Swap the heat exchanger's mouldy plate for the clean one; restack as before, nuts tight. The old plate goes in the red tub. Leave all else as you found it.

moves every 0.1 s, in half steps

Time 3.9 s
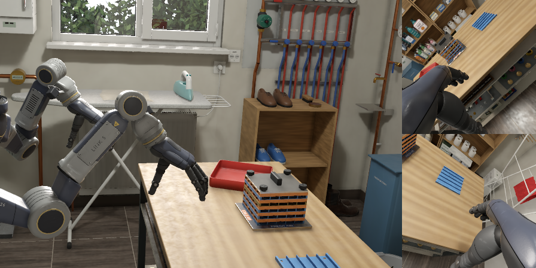C516 R493622545500600500600500502096t515488623i521606624m504606625r487607622l472604602e421628519 L426622623500600499400500497096t515512623i521394624m504394625r487393622l472396602e363632651

R497498497 L497498497
R497494497 L497494497
R499482497e500482500 L499482497e500484500
R498468499e500466500 L498466499e499470497
R496454498e500454500 L496454498e501458498
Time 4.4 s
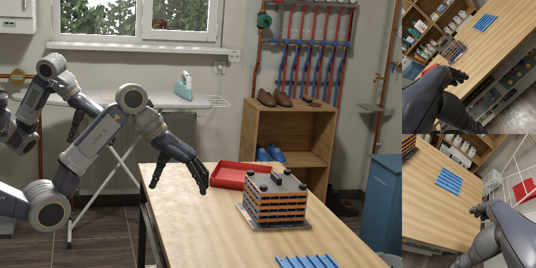C516 R493617545500600500600500502096t515488623i521606624m504606625r487607622l472604602e422624519 L426617623500600499400500497096t515512623i521394624m504394625r487393622l472396602e364628651

R496446498e502450501 L497446497e503448503
R497444497e504448502 L497444497e509450504
R499452497e502454501 L499452497e506458500
R499458497e500458500 L499458497e503460499
R499460497e500460500 L498460499e498460499
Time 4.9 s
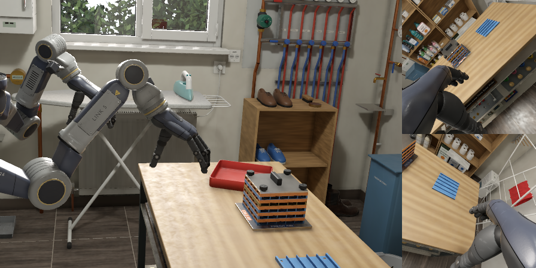C516 R493604545500600500600500502096t515488623i521606624m504606625r487607622l472604602e422611519 L426604622500600499400500497096t515512623i521394624m504394625r487393622l472396602e365615652

R497460497e500460500 L496458498e498460499
R496460498e500460500 L496458498e498460499
R496466498e498464499 L497466497e494466498
R497480497e496476498 L499480497e493480495
Le498494495
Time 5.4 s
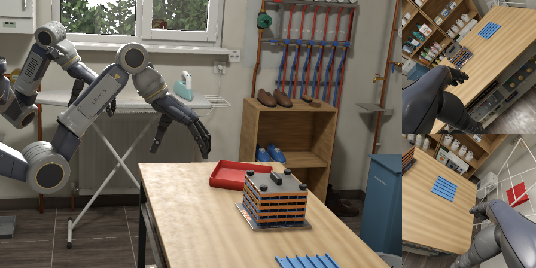C516 R493596545500600500600500502096t515488623i521606624m504606625r487607622l472604602e421602519 L426596623500600499400500497096t515512623i521394624m504394625r487393622l472396602e363606651

hold
R498498499
hold
hold
B501501502
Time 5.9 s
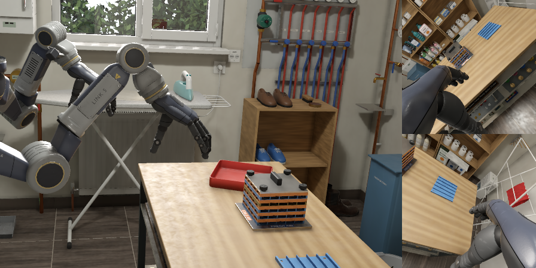C516 R493596545500600500600500502096t515488623i521606624m504606625r487607622l472604602e421602519 L426596623500600499400500497096t515512623i521394624m504394625r487393622l472396602e363606651

B505505506
B511511513
B517517520
B522522527
B527527533
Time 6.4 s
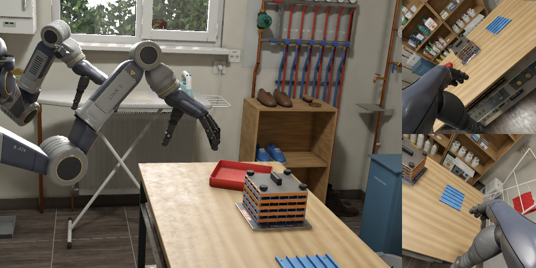C516 R500596564500600500600500509096t515488623i521606624m504606625r487607622l472604602e429602531 L427596636500600499400500490096t515512623i521394624m504394625r487393622l472396602e363606659

B532532539
B536537545
B539541550
B542544553
B545547556
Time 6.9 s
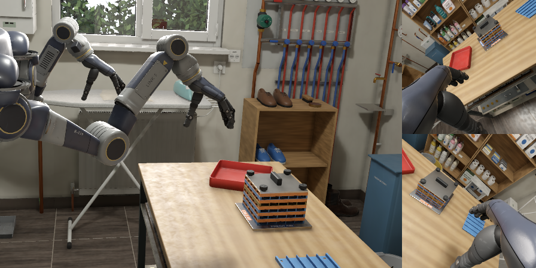C516 R511596615500600500596500527096t515488623i521606624m504606625r487607622l472604602e446602567 L426596673500600499404500472096t515512623i521394624m504394625r487393622l472396602e359606682

B547549559
B548551561
B548552562
B548552562
B548551561
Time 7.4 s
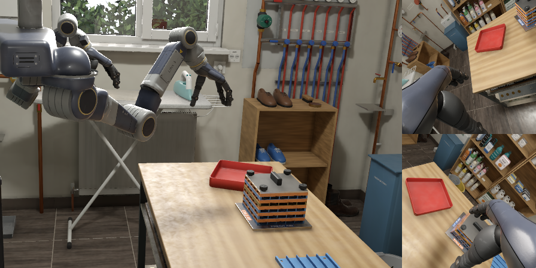C516 R511596681500600499587500549096t515488623i521606624m504606625r487607622l472604602e459602619 L415596718500600499413500451096t515512623i521394624m504394625r487393622l472396602e347606711

B547549560
B545547557
B543545554
B540542550
B537538546
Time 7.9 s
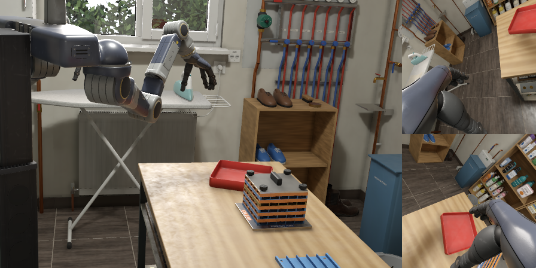C516 R498596739500600499575500566096t515488623i521606624m504606625r487607622l472604602e459602669 L396596755500600499425500434096t515512623i521394624m504394625r487393622l472396602e331606735

B533534541
B528529535
B523523529
L501496491 B518518523
B513512516
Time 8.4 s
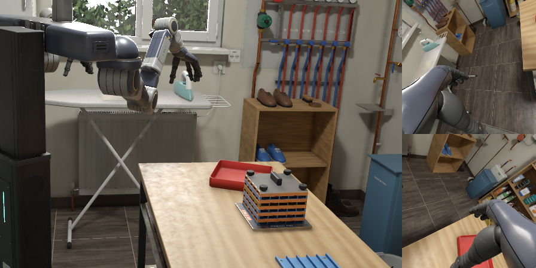C516 R485596769500600499567500574096t515488623i521606624m504606625r487607622l472604602e455602698 L383596774500600499433500426096t515512623i521394624m504394625r487393622l472396602e319606748

B507507508
hold
hold
hold
hold
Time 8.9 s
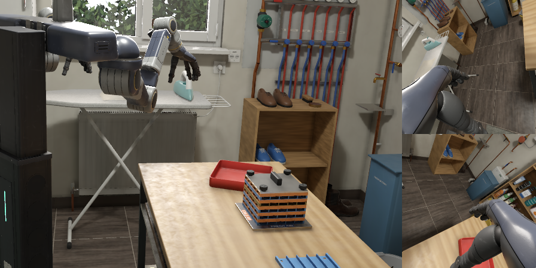C516 R485596770500600500567500574096t515488623i521606624m504606625r487607622l472604602e454602701 L382596774500600500434500425096t515512623i521394624m504394625r487393622l472396602e318606749

hold
R500500500 E499501
E487507
E462519
E429535
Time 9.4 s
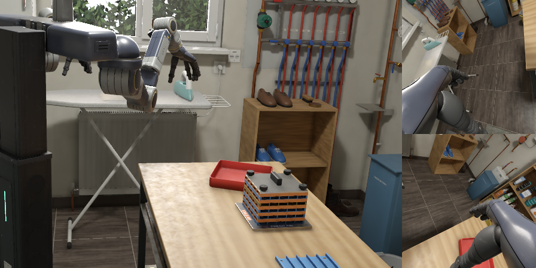C516 R485596771500600500567500574096t515488623i521606624m504606625r487607622l472604602e454602701 L382596775500600499434500425096t515512623i521394624m504394625r487393622l472396602e318606749

E397551
E372564
E357571
E353573
E361569
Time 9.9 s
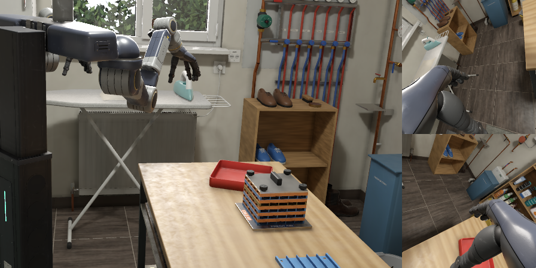C516 R485596771500600500567500574096t515488623i521606624m504606625r487607622l472604602e454602701 L382596775500600499434500425096t515512623i521394624m504394625r487393622l472396602e318606749

E381559
E410545
E445528
hold
hold
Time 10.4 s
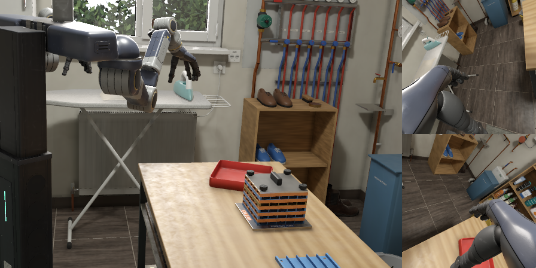C516 R485596771500600500567500574096t515488623i521606624m504606625r487607622l472604602e454602701 L382596775500600499434500425096t515512623i521394624m504394625r487393622l472396602e318606749

hold
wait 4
Ri499500500m500495500r500499500
Ri497500500m500471496r500482501l500495503
Ri495500500m501446477r501452490l503467506
Ri495500500m502446460r502437461l507440489
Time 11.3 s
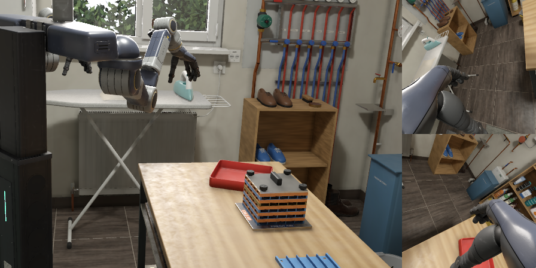C516 R485596771500600500567500574088t515488623i518605624m504577620r488586622l472595607e454602701 L382596775500600499434500425096t515512623i521394624m504394625r487393622l472396602e318606749

Rm502467455r502455449l507441460
Rm501489470r502480459l502468454
Rr501497482l501494468
Rr500499496l501501491
Rr500501495l501501496
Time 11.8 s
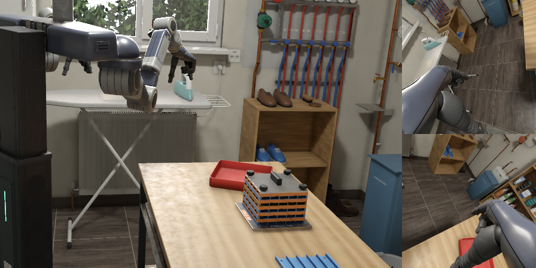C516 R485596771500600500567500574072t515488623i515605624m506544575r490539571l478539562e454602701 L382596775500600499434500425096t515512623i521394624m504394625r487393622l472396602e318606749

hold
Rl500500498
Rr500500499l500500499
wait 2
R502500494
R514502490500502498500
